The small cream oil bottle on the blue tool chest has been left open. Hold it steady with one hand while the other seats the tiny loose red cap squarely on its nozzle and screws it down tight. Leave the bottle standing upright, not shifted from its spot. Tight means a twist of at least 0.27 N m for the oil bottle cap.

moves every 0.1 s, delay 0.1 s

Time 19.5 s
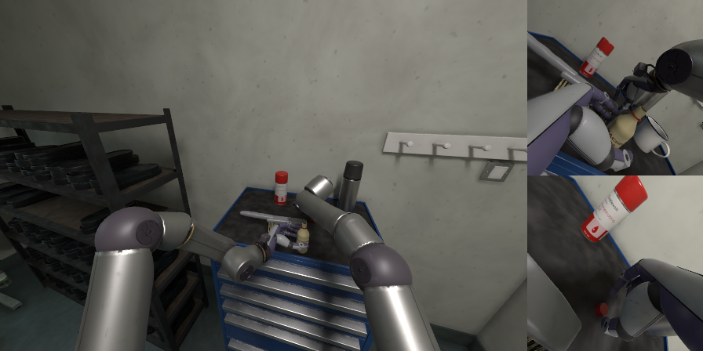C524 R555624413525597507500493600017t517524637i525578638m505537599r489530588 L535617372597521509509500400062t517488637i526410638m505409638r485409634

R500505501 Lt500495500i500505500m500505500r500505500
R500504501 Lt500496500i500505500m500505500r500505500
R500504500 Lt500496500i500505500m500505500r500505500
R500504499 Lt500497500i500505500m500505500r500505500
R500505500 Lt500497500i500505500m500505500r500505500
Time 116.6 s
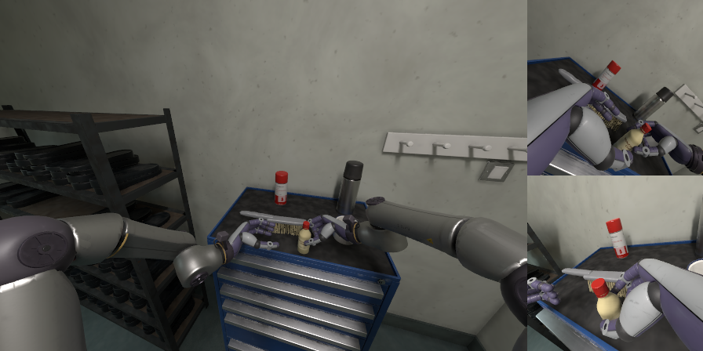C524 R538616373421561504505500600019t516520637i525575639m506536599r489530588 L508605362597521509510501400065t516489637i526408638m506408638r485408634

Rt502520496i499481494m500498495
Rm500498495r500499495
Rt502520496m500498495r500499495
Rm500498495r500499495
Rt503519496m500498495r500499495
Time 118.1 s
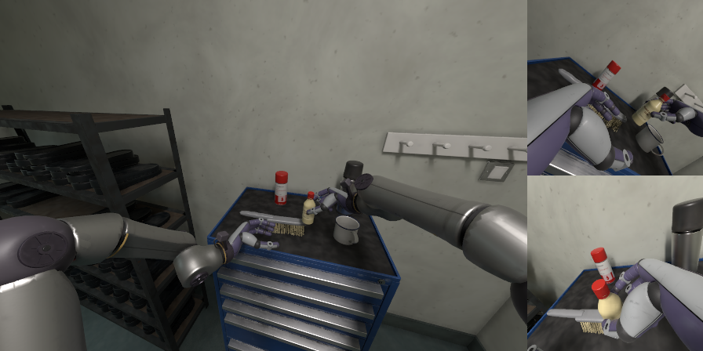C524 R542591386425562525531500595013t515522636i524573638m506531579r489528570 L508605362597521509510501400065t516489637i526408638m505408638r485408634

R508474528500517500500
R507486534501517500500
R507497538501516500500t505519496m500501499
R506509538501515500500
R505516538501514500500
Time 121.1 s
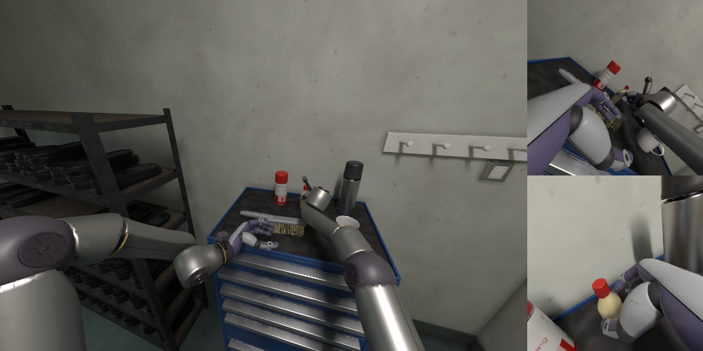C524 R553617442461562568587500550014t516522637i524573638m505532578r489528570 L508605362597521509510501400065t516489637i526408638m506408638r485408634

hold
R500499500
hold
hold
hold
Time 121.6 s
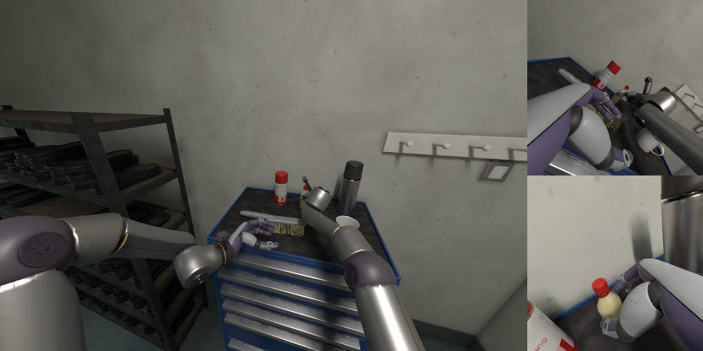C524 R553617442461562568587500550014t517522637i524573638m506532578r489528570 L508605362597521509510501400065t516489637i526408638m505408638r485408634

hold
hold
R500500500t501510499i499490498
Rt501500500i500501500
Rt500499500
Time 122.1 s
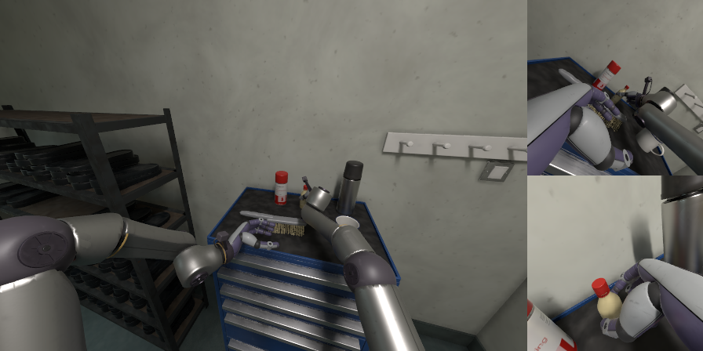C524 R553617442461562568587500550015t517522637i524574638m506532578r489528570 L508605362597521509510501400065t516489637i526408638m505408638r485408634

Rt500499500i500501500
Rt500498500i500501500
Rt500497500i500502500
Rt500492500i501512500m500501508r500500507
Rt500489500i501515500m500502513r500501510
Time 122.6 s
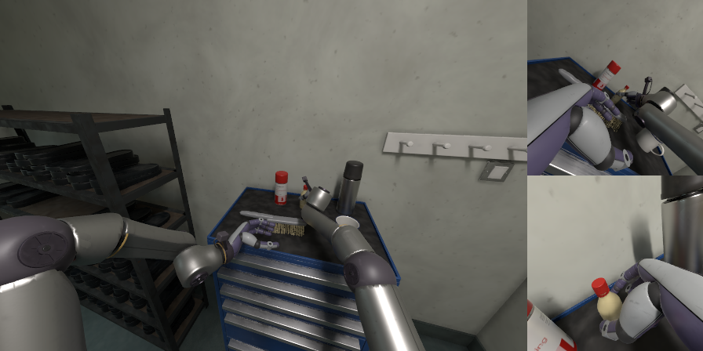C524 R553617442461562568587500550020t517518637i525577639m505532579r489528571 L508605362597521509510501400065t516489637i526408638m505408638r485408634

Rt500492500m500502513r500501510
Rt500498500m500503510r500502510
Rm500502507r500502508
Rm500502505
hold
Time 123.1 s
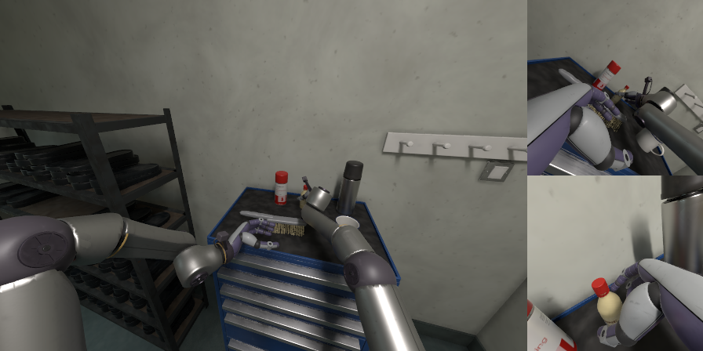C524 R553617442461562568587500550037t517510637i526591639m506536597r489530587 L508605362597521509510501400065t516489637i526408638m506408638r485408634

hold
Rr500500501
hold
R502497496
R506491490
R511484483
R514480476
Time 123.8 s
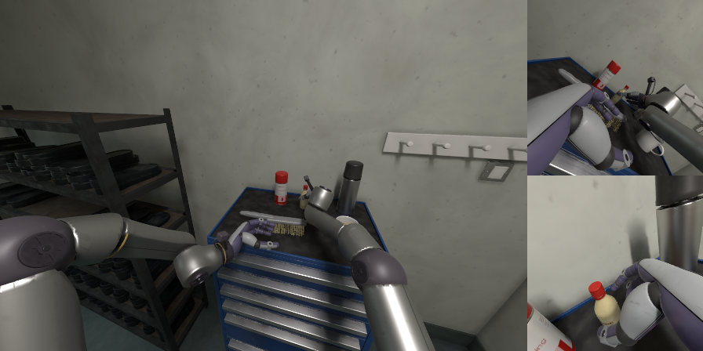C524 R554614439461562568587500550037t517510637i526591639m506536598r489530588 L508605362597520509509501400065t516489637i526408638m506408638r485408634

R516477471
R518477470
R518480473
R515484477
R512488482
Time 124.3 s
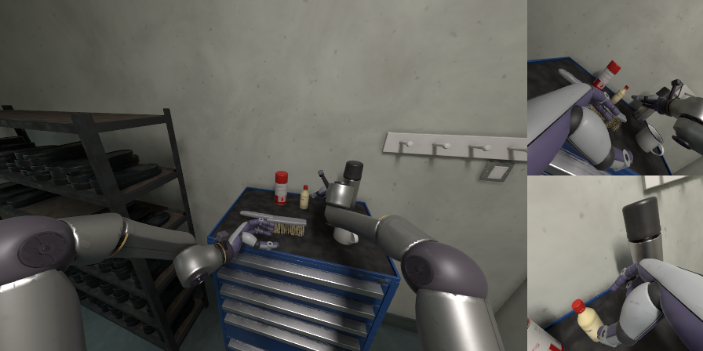C524 R563602425461562569587500550037t517510637i526591639m505536598r489530588 L508605362597520509509501400065t516489637i526408638m505408638r485408634

R509490486
R506494491
R502497497
R500500500
hold
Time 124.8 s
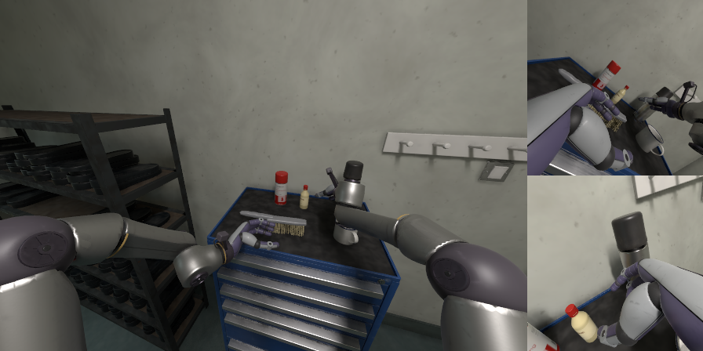C524 R567599420461562568587500550037t517510637i526591639m505536598r489530588 L508605362597520509510501400065t516489637i526408638m506408638r485408634

hold
R500500500
hold
hold
hold
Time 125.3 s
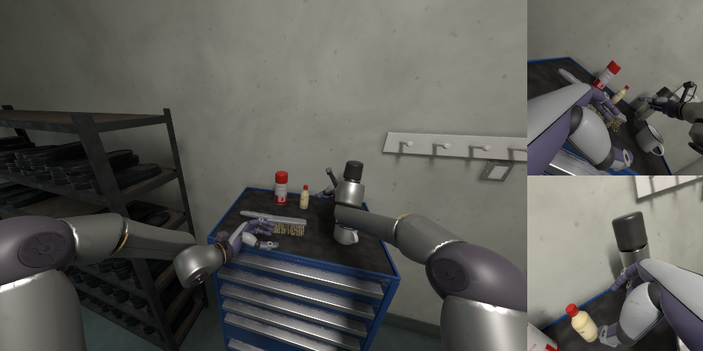C524 R567599420461562568587500550037t517510637i526591639m505536598r489530588 L508605362597521509510501400065t516489637i526408638m506408638r485408634

hold
hold
hold
hold
hold
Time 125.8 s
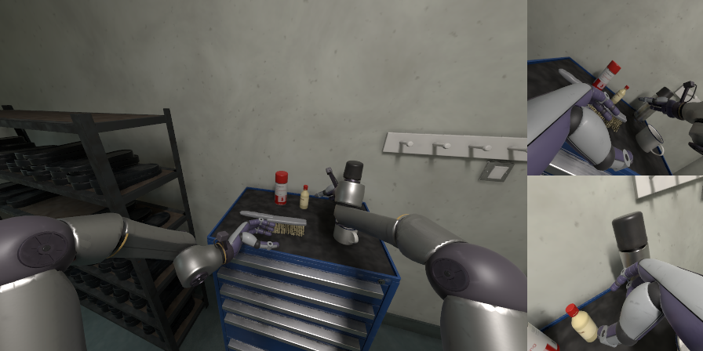C524 R567599420461562568587500550037t517510637i526591639m505536598r489530588 L508605362597521509510501400065t516489637i526408638m506408638r485408634

done
